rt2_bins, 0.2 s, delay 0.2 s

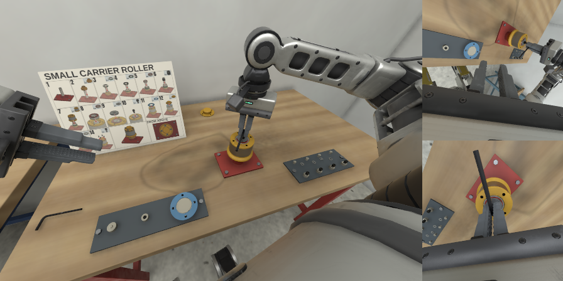R 350 -264 152, 0 0 -100, 75 66 0, 5. L 352 78 239, 0 -71 -71, 0 -71 71, 22. Base. Camera 113 -37 422, 64 -32 -70, -45 -89 0

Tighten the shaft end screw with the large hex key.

0 131 128 128 127 127 44 255 128 128 128 128 128 128 205 128 128 128
